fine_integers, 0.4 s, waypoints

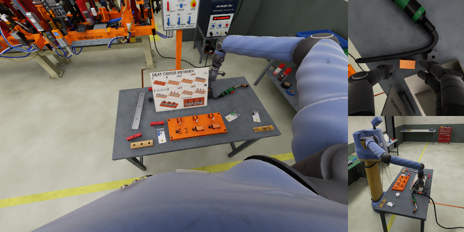R 861 -424 59, 0 0 -100, -90 43 0, 60, tips 0 -42 177, 15 41 178, -15 40 178. Base. Head -8 58. Camera 126 -17 843, 52 -7 -85, -14 -99 0
86108,-42374,5934,-16687,26583,-8,5963,0,-4160,17659,1517,4056,17779,-1517,4048,17814,0,0,0,-1387,10133

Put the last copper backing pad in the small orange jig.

85997,-42232,2121,-16700,26579,-5,6014,0,-4165,17660,1517,4079,17779,-1517,4071,17814,1,4,-1,-1378,10130
